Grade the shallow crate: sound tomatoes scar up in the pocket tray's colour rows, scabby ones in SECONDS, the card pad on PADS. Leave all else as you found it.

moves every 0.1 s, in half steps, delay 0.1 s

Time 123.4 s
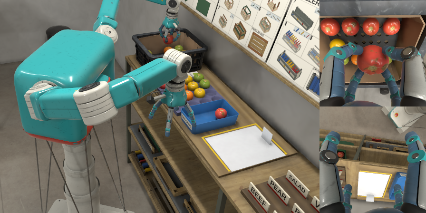C535 R518682493500600500524500597126t500427623i572500623m500572623r428500623e465634446 L524702694494599514462511408047t500530623i530500622m500469623r470500623e455640700

L538494398
L538492398
L538492398
L539494396
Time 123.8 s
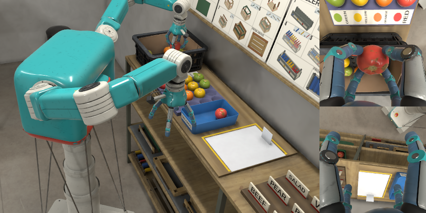C535 R518682493500600500524500597126t500427623i572500623m500572623r428500623e465634446 L531702674494599514462510408047t500530623i530500622m500469623r470500623e470649700

L538494398
L538492398e592538463
L538492398e589530455
L538492395498500499500e587524445
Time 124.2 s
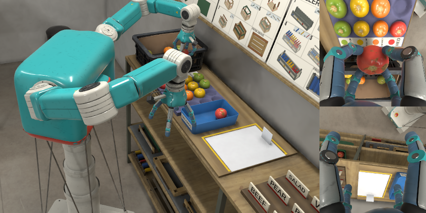C535 R518682493500600500524500597126t500427623i572500623m500572623r428500623e465634446 L540701652494599514462510408047t500530623i530500622m500469623r470500623e490658692

L536494397e579510439
L536494397e573494431
L538492398e565480424
L538492398e559478419
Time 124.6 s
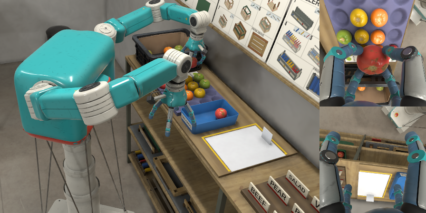C535 R518683493499600500524500597126t500427623i572500623m500572623r428500623e465634446 L549700629494599513462510408047t500530623i530500622m500469623r470500623e506657677

L538492398e553480417
L536496397e549488413
L536500397e546500407
L536512399e540510405
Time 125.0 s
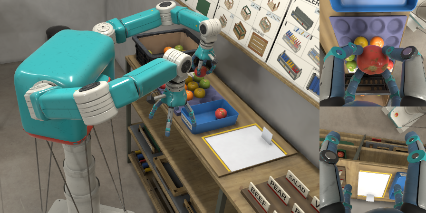C535 R518682493499600500524500597126t500427623i572500623m500572623r428500623e465634446 L558700603494599513462510408047t500530623i530500622m500469623r470500623e518655657

L534526405
L531550415
L524570429
L516586451498500499500
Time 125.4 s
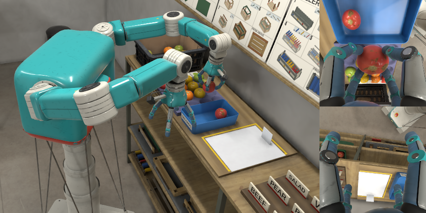C535 R518683493499600500524500597126t500427623i572500623m500572623r428500623e465634446 L565713586494599513462510408047t500530623i530500622m500469623r470500623e524660638

L510592469
L505590485
L500580494
L498566499
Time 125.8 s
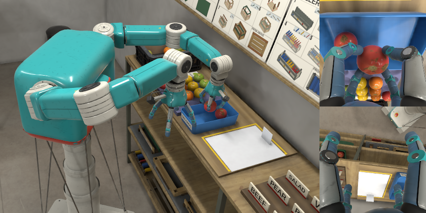C535 R518683493499600500524500597126t500427623i572500623m500572623r428500623e465634446 L566731583494599513462510408045t500529622i530500622m500470622r470500622e525671633

L499554502
L499540502
L497528500
L497512500
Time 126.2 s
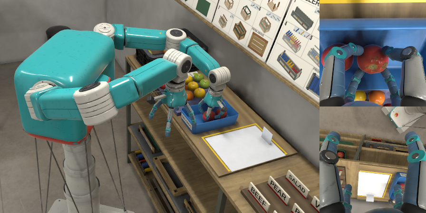C535 R518682493499600500524500597126t500427623i572500623m500572623r428500623e465634446 L566741583494599513462510408045t500529622i529500622m500470622r470500622e525676632

hold
hold
hold
Lt500496499i495500499m500506499r506500499
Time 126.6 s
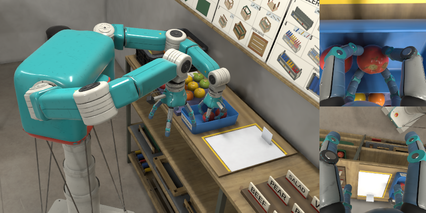C535 R518682493499600500524500597126t500427623i572500623m500572623r428500623e465634446 L566741583495599513462510408045t500529622i529500622m500470622r470500622e525676632

L499498502t500501500i499500500m500500501r501500500
Lt500502500i501500500m500499500r499500500
L497494500t500503500i503500500m500498500r497500500
L497476500t500504500i504500500m500497499r496500500
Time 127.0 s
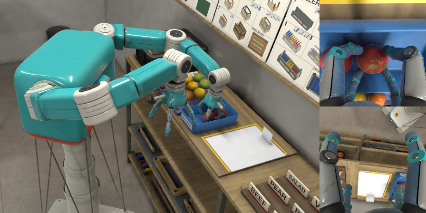C535 R518683493499600500524500597126t500427623i572500623m500572623r428500623e465634446 L566740583494599513462510408050t500532623i532500623m500467623r468500623e525676632

L499452502t500508500i508500500m500492500r492500500
L497430510t500514500i514500500m500487500r487500500
L493418523r488500500
L488418548m500492500
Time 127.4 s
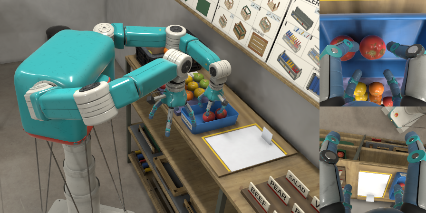C535 R518683493499600500524500597126t500427623i572500623m500572623r428500623e465634446 L566728585495599513462510408073t500544623i543500623m500457623r457500623e524669636

L480428570
L475444587
L474460594
L473476598
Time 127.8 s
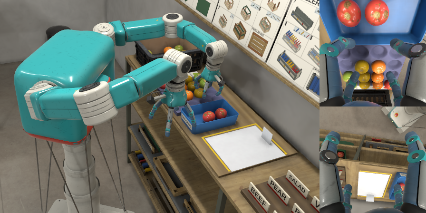C535 R518682493499600500524500597126t500427623i572500623m500572623r428500623e465634446 L561715603495599513462510408079t500546623i546500623m500454623r454500623e520662654

L471484601
L471488601
L471488601
L471490601
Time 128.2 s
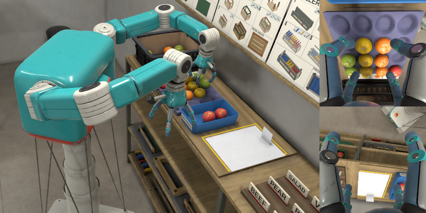C535 R518682493499600500524500597126t500427623i572500623m500572623r428500623e465634446 L554713628495599512462510408079t500546623i546500623m500454623r454500623e510660672

L471490601
L472490600502500501500
L472490600
L472490600
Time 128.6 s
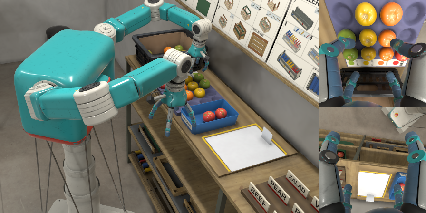C535 R518682493499600500524500597126t500427623i572500623m500572623r428500623e465634446 L549711647494599513462510408079t500546623i546500623m500454623r454500623e497657687

L472490603
L472490603
L471488601
L471488601
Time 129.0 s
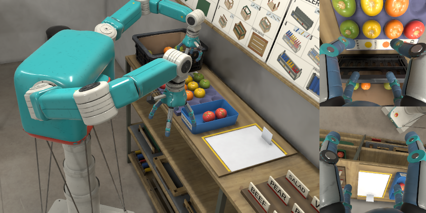C535 R518682493499600500524500597126t500427623i572500623m500572623r428500623e465634446 L543709672494599513462510408079t500546623i546500623m500454623r454500623e482653696

L471490601
L472490600
L472490603503500500500
L472490603
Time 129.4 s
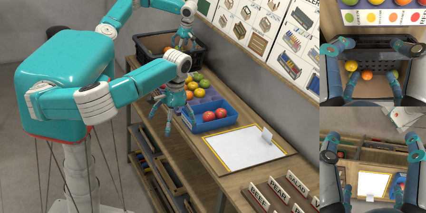C535 R518682493499600500524500597126t500427623i572500623m500572623r428500623e465634446 L537708692494599514462510408079t500546623i546500623m500454623r454500623e470649700

L471490601
L472492600
L474494601
L472502600
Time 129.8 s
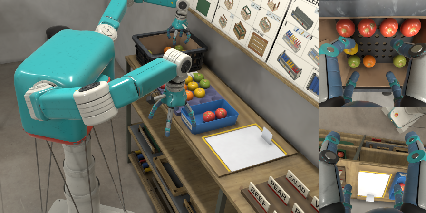C535 R518682493499600500524500597126t500427623i572500623m500572623r428500623e465634446 L531706717494599514462511408079t500546623i546500623m500454623r454500623e463646701

L471514599
L474532594
L478548584500500500500
L482562561
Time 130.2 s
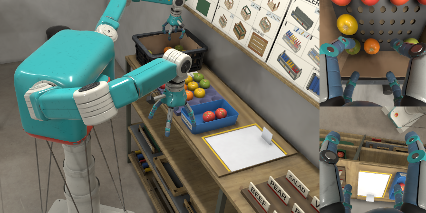C535 R518682493500600500524500597126t500427623i572500623m500572623r428500623e465634446 L525715736494599514462511408079t500546623i546500623m500454623r454500623e463647701

L486566541
L492558522
L495542512
L497522503
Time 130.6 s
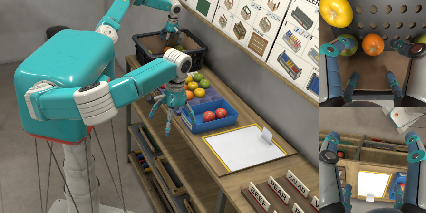C535 R518682493499600500524500597126t500427623i572500623m500572623r428500623e465634446 L524726740494599514462511408079t500546623i546500623m500454623r454500623e466651702

hold
hold
hold
L497516503t500495500i495500500m500504500r505500500
L498536506m500505500
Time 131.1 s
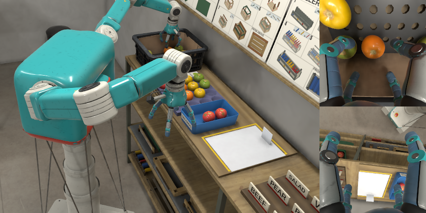C535 R518682493499600500524500597126t500427623i572500623m500572623r428500623e465634446 L524727740494599514462511408079t500546623i546500623m500454623r454500623e466651702

L496544507t500495500i495500500m500505500r505500500
L496540507t500495500i495500500m500505500r505500500
L496532505i495500500m500505500r505500500
L497524503t500496500i495500500m500505500r505500500
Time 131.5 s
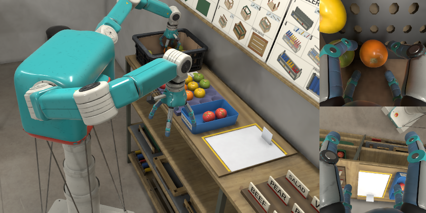C535 R518682493499600500524500597126t500427623i572500623m500572623r428500623e465634446 L523736742494599514462511408066t500539623i540500623m500459623r460500623e469655702

L499512502t500496500i496500500m500505500r505500500
Lt500496500i496500500m500505500r504500500
L497498500t500496500i496500500m500505500r504500500
Lt500496500i496500500m500505500r504500500
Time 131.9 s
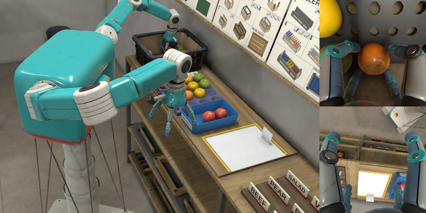C535 R518682493499600500524500597126t500427623i572500623m500572623r428500623e465634446 L523739742494599515462511408056t500535623i535500623m500465623r465500623e469656702

Lt500496500i496500500m500505500r504500500
Lt500496500i496500500m500505500r504500500
Lt500501500i499500500m500499500r504500500
Lt500498500i497500500m500504499
L500494500t500494498i492500498m500509497r508500498
L501476496t500490497i487500496m500515495r512500496
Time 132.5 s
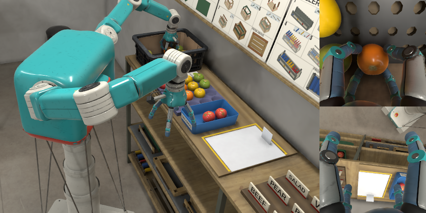C535 R518682493499600500524500597126t500427623i572500623m500572623r428500623e465634446 L523739742494599515462511408050t500532623i532500623m500468623r469500623e469655702

L501452490i487500496m500514496r513500496
L500428484
L502412476
L506406463
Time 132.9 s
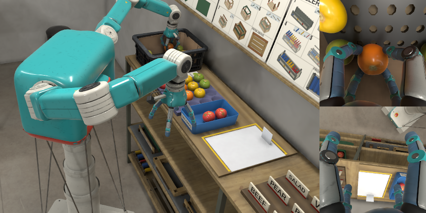C535 R518682493499600500524500597126t500427623i572500623m500572623r428500623e465634446 L524725739494599515462511408047t500531622i531500623m500470623r470500623e465650702

L509408450
L511418435
L514430422
L516446411
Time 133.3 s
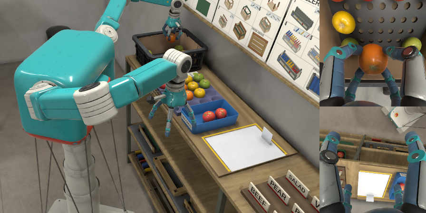C535 R518682493499600500524500597126t500427623i572500623m500572623r428500623e465634446 L526710727494599514462511408047t500531622i531500623m500470623r470500623e460645701

L520460404497500500500
L521476399
L521486396
L522490395
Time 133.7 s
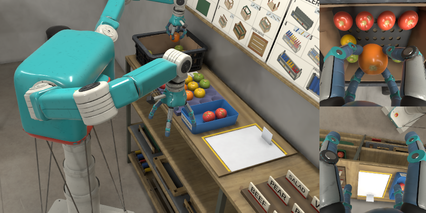C535 R518682493499600500524500597126t500427623i572500623m500572623r428500623e465634446 L531702703494599513462510408047t500531622i531500623m500470623r470500623e462645701

L522492395498500499500
L521492396
L521492396
L522492395497500500500
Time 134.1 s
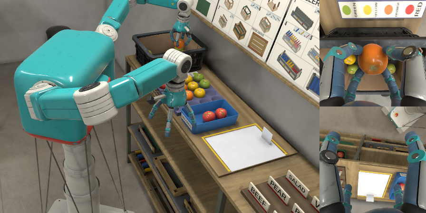C535 R518682493499600500524500597126t500427623i572500623m500572623r428500623e465634446 L536701683495599513462510408047t500531622i531500623m500470623r470500623e472649699

L522492395e562516480
L519492395498500499500
L519492395
L521494396
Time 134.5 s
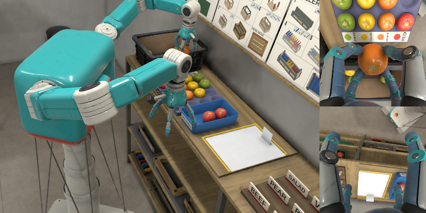C535 R518682493500600500524500597126t500427623i572500623m500572623r428500623e465634446 L540700659495599512462509408047t500531622i531500623m500470623r470500623e486653694

L521492396497500500500
L522494395
L521500396498500499500
L521514399498500499500
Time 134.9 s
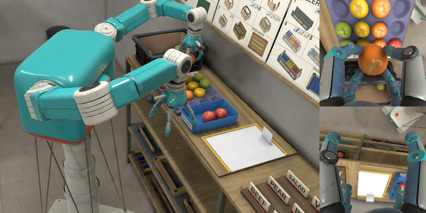C535 R518682493500600500524500597126t500427623i572500623m500572623r428500623e465634446 L546700636495599511462508408047t500531622i531500623m500470623r470500623e502658682

L520530404
L516554417498500499500
L512572431
L508586451498500499500e522540471
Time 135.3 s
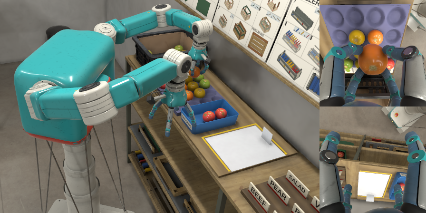C535 R518683493499600500524500597126t500427623i572500623m500572623r428500623e465634446 L550712615495599511462508408047t500531622i531500623m500470623r470500623e513665669

L505590470e513538482
L502586486498500499500
L500576494
L498562499i488501496m501512497r512501496
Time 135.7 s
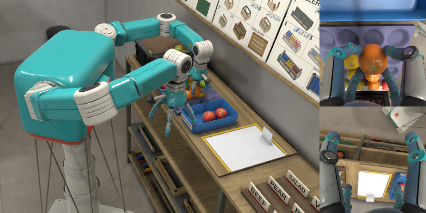C535 R518683493499600500524500597126t500427623i572500623m500572623r428500623e465634446 L551729611496599510462508408047t500531622i531500623m500470623r470500623e515673666

L497550500i488501496m501512497r512501496
L497538500i488501496m501512497r512501496
L497528500i488501496m501512496r511501496
L500512500i488501496m501512496r511501496
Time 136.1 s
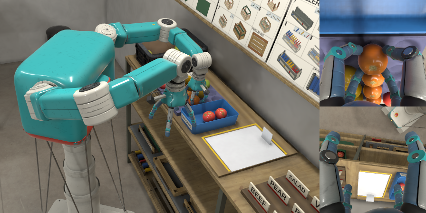C535 R518682493499600500524500597126t500427623i572500623m500572623r428500623e465634446 L551740611496599510462508408047t500531622i530500622m500470623r470500623e515678666

Li488501496m501512496r511501496
Li488501496m501512496r511501496
Li488501497m501512497r511501497
Li488502497m501512497r511502497
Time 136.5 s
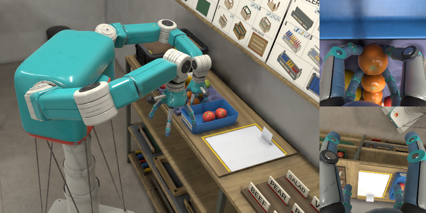C535 R518682493499600500524500597126t500427623i572500623m500572623r428500623e465634446 L551741611496599510462508408047t500531622i530500622m500470623r470500622e515678666

Li488502497m501512497r511502497
Lt500496499i494501498m501506498r506501498
Lt500501500i500500499m500500499r501500500
L497494500t500502500i502500500m500499500r499500500
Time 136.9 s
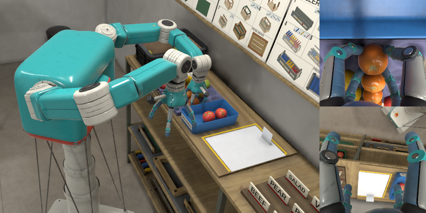C535 R518682493499600500524500597126t500427623i572500623m500572623r428500623e465634446 L551741611496599510462508408048t500531623i531500623m500469623r470500623e515678666

L497492500t500503500i502500500m500498500r497500500
L499482502500496500500t500503500i503500500m500497500r496500500
L497462503497492500500t500507500i508500500m500491500r491500500
L495440509496484499500t500512500i513500500m500486500r487500500
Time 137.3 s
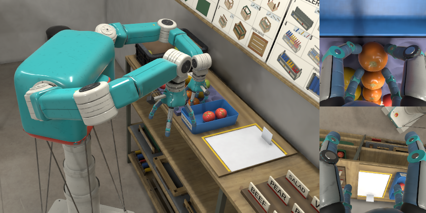C535 R518683493499600500524500597126t500427623i572500623m500572623r428500623e465634446 L551737611496600509465507407056t500536623i535500623m500465623r465500623e515676667

L489422519497476497500r488500500
L481414537497470497500
L473418556496468499500
L466432573494464500500i502500500
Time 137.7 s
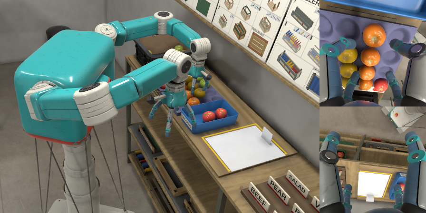C535 R518683493499600500524500597126t500427623i572500623m500572623r428500623e465634446 L548720618496600505485504401077t500546623i545500623m500454623r454500623e509668675

L461450582494462500500m500499500
L458466585496464502500
L458476585495464503500
L458482585495462503500
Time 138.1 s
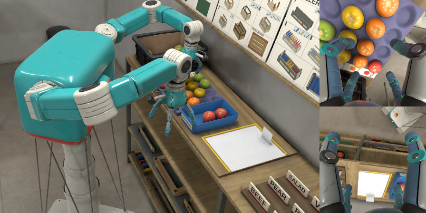C535 R518682493499600500524500597126t500427623i572500623m500572623r428500623e465634446 L539712636494600499514500401078t500546623i546500623m500454623r454500623e493660690

L458486585496462502500
L458488585496464502500
L459488584495464503500
L459488584495462503500
